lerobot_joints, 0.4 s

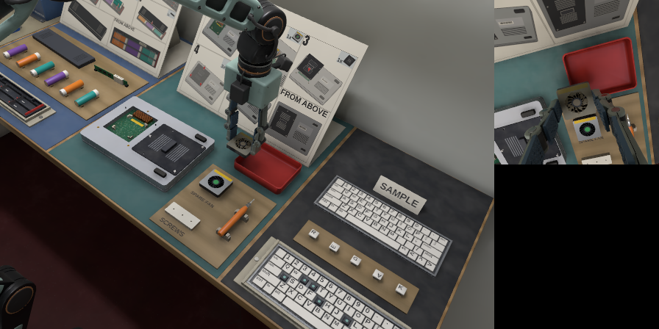R joints 25 54 5 69 -5 58 -19, 604 -230 88, -2 1 -100, 1 -100 -1, 53. Torso joints 370. Base. Camera 21 -596 739, 59 35 -73, 59 -80 9
{"j1.pos": 24.8, "j2.pos": 53.9, "j3.pos": 5.3, "j4.pos": 68.9, "j5.pos": -4.8, "j6.pos": 58.4, "j7.pos": -19.5, "grip.pos": 38, "t1.pos": 370.4, "forward.pos": 0.0, "left.pos": 0.0, "turn_left.pos": 0.0}

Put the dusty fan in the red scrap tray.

{"j1.pos": 27.7, "j2.pos": 61.4, "j3.pos": 4.8, "j4.pos": 56.3, "j5.pos": -5.0, "j6.pos": 62.9, "j7.pos": -23.0, "grip.pos": 34, "t1.pos": 370.5, "forward.pos": -0.2, "left.pos": 0.1, "turn_left.pos": 0.0}
